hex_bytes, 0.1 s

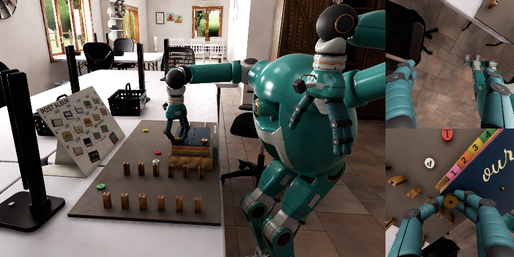R -58 407 956, 1 100 0, 73 -1 68, 16, tips 0 -17 145, 12 16 146, -12 16 146. L 282 222 555, 0 100 0, -35 0 94, 126, tips 0 75 145, 12 -74 147, -12 -74 147. Base. Camera 1275, 0 35 94, 100 -1 0

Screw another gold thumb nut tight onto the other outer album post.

8037FC8018047F0AABFDE800800800800800800800800800800800800800800800000800800800800800800800800800800800800
